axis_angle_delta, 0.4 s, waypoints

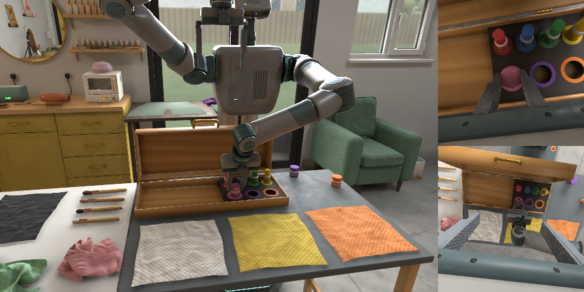R 405 -180 511, 0 0 -100, 0 100 0, 128. L 433 -125 67, -42 -1 -91, -1 100 0, 39. Base. Camera 1376 -341 600, -92 15 -36, 16 99 1

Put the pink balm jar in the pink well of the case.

right position: 0.0 0.0 0.0; rotation: -0.65 -0.73 0.20 0.1
left position: 0.0 0.0 -1.2; rotation: 0.47 0.52 -0.72 0.5; gripper: 3.1
base: 0.0 0.0 0.0
